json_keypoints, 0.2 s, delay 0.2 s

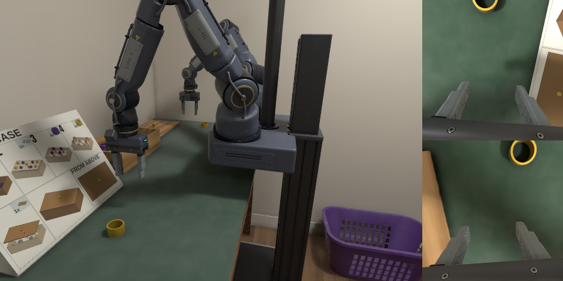R 441 -474 108, 0 0 -100, -100 -2 0, 64. L 344 360 110, 0 -1 -100, 100 2 0, 64. Base. Camera -73 1022 464, 23 -92 -32, -97 -25 2
{"right": {"points": [440.6, -474.6, 228.0, 482.7, -473.6, 108.0, 398.7, -475.2, 108.0]}, "left": {"points": [344.3, 360.8, 229.9, 386.1, 360.9, 109.9, 302.2, 358.9, 110.0]}, "base": [0.0, 0.0, 0.000]}

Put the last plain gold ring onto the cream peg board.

{"right": {"points": [404.9, -539.4, 210.7, 448.4, -538.5, 90.7, 361.4, -540.2, 90.7]}, "left": {"points": [325.3, 437.7, 208.8, 368.9, 439.2, 88.9, 282.0, 437.2, 88.8]}, "base": [0.2, 0.0, 0.000]}
